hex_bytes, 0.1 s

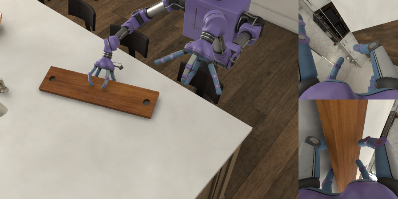R -319 1618 1535, -26 65 -71, -81 -55 -21, 90, tips 0 -56 178, 54 0 178, 0 53 178, -61 0 178. L 150 1050 1025, -45 62 -64, 25 78 58, 49, tips 0 34 179, 146 0 158, 0 -34 179, -146 0 158. Camera 1664, 0 75 66, 100 0 0

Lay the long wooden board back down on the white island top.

7EA7E97D982C7F08007C28007E780382E80080A80082E80D7D67F98007F78087F8800800800BF5800800800800800800800800800800800800
